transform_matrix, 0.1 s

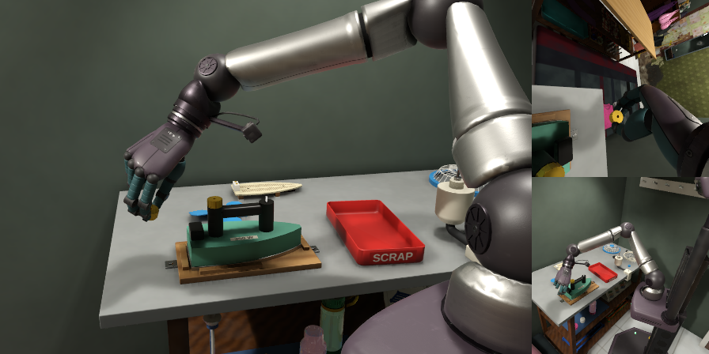R 546 214 137, 36 15 -92, -48 87 -5, 17, tips 15 31 124, 24 64 125, 7 62 125, -10 43 56, -22 42 51. Base. Camera -133 435 426, 79 -52 -32, -54 -84 1
matrix: -0.798 -0.483 0.360 0.546 -0.461 0.875 0.150 0.214 -0.387 -0.046 -0.921 0.137; gripper: 0.017; thumb: 0.015 0.031 0.124; index: 0.024 0.064 0.125; middle: 0.007 0.062 0.125; ring: -0.010 0.043 0.056; little: -0.022 0.042 0.051
base: 0.000 0.000 0.000

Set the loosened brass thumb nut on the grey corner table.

matrix: -0.927 -0.290 0.236 0.549 -0.271 0.956 0.112 0.235 -0.258 0.040 -0.965 0.076; gripper: 0.002; thumb: 0.016 0.046 0.119; index: 0.023 0.056 0.122; middle: 0.006 0.055 0.122; little: -0.021 0.041 0.052
